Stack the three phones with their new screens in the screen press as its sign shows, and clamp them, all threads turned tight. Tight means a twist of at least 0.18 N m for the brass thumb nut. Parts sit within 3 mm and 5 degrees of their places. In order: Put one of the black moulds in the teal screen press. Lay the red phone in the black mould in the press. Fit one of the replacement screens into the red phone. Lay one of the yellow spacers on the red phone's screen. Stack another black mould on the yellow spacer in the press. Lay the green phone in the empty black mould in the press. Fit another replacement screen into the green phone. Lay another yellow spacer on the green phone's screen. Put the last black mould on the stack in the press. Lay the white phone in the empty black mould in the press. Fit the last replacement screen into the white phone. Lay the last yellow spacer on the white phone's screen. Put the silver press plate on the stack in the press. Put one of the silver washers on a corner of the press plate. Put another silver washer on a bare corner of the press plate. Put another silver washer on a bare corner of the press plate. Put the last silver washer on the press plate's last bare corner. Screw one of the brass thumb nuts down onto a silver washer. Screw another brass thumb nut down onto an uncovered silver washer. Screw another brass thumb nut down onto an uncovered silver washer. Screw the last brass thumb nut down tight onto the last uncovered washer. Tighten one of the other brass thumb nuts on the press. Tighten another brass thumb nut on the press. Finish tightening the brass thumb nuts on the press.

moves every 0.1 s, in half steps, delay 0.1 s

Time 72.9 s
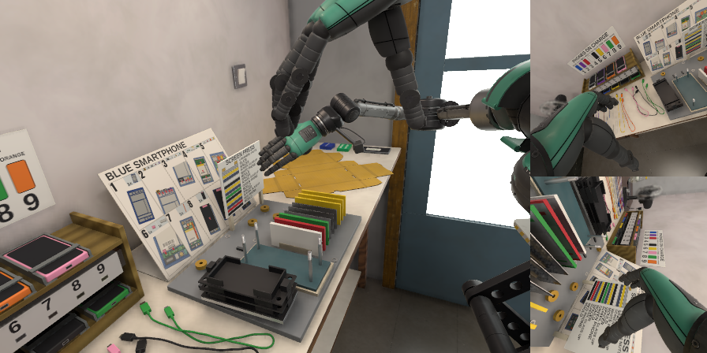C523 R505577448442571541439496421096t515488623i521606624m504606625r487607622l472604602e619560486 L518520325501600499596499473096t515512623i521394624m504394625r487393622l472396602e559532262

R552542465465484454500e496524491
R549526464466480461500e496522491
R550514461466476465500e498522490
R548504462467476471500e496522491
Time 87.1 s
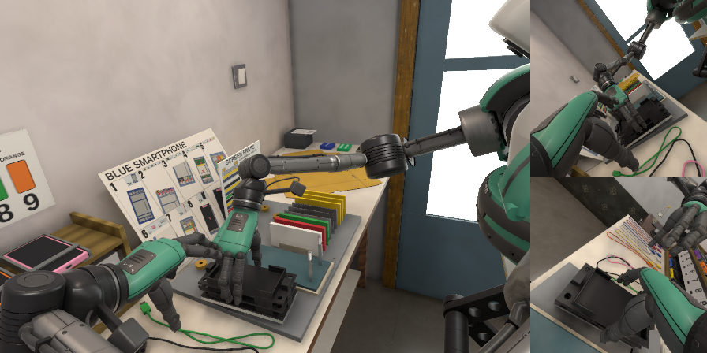C523 R481606375499600498458498409093t515493624i524600625m506602625r490540564l478540558e566570429 L465586346524586544456550426096t515512623i524395624m506394625r490460566l478461560e512561271

hold
R501498502499498498500l500499501
R501498502499496498500
R501498502500496500500
hold
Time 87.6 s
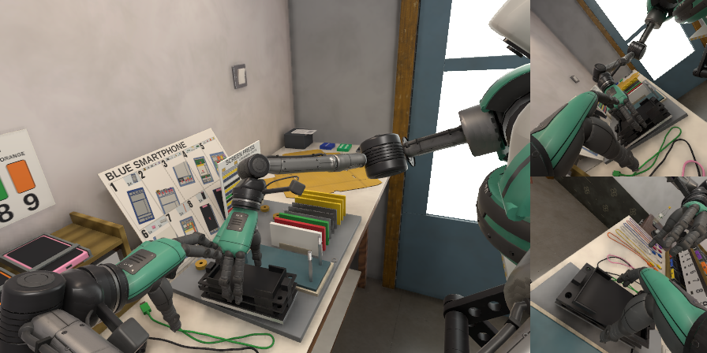C523 R481606375499600498460498409092t515493624i524600625m506600625r490540566l479539559e566569428 L465586346524586544456550426096t515512623i524395624m506394625r490460566l478461560e512561271

hold
Rt500501500i500498500m500499500
Rt500505500i500494500m500495500
Ri500494500
Rt500504500i500494500m500495500
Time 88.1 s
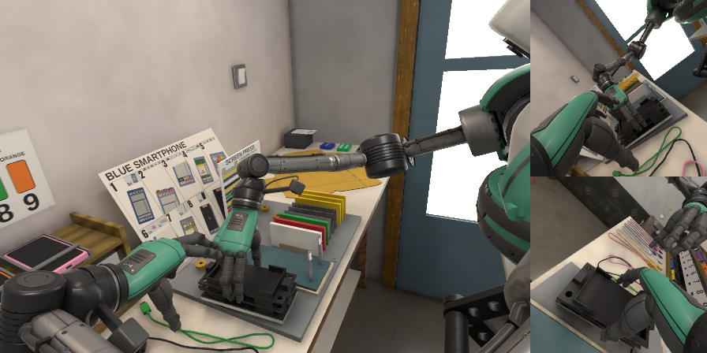C523 R481606376499600498460498408085t515497625i524596625m506598625r490540566l479539559e566569428 L465586346524586544456550426096t515512623i524395624m506394625r490460566l478461560e512561271

Rt500504500i500494500m500495500
Rt500504500i500494500m500495500
Rt500499500i500499500m500495500
Rm500499500
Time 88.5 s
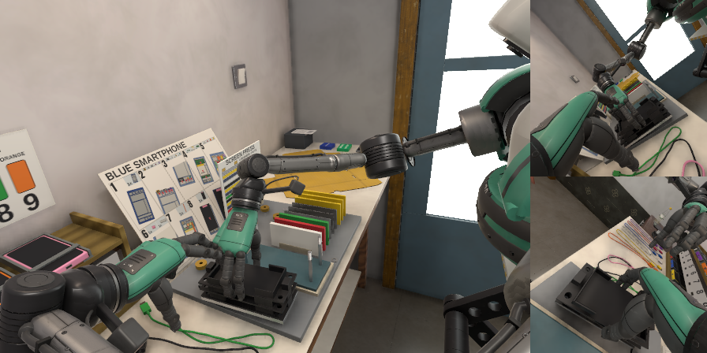C523 R481606376499600498460498408078t515499624i524591625m506592625r490540566l479539559e566569428 L465586346524586544456550426096t515512623i524395624m506394625r490460566l478461560e512561271

Rt501514501i499492501m500495500r500500499
Rt502534499i499483500m500487499r500500498l500501498
Rt503550493i498475499m500478497r500500497l501500497
Rt503549492i498474498m499478496r500500497l501501497
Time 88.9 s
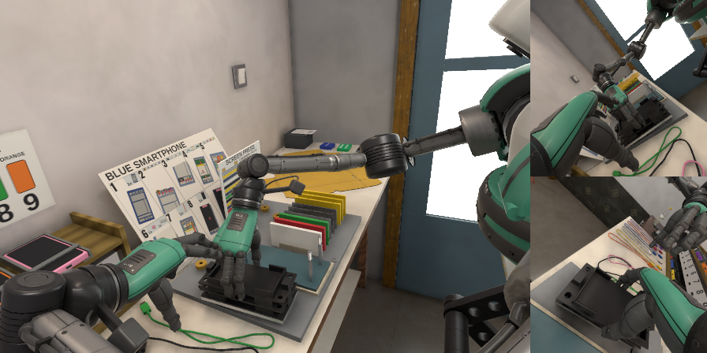C523 R481606376499600498460498408075t515500625i524591625m506591625r490540564l478540558e566569428 L465586346524586544456550426096t515512623i524395624m506394625r490460566l478461560e512561271

Rm499477496r500500497l501501498
Rr500500497l500500498
Ri498474498r500500497l500500498
R500498500r500500497l500500498
R500482500
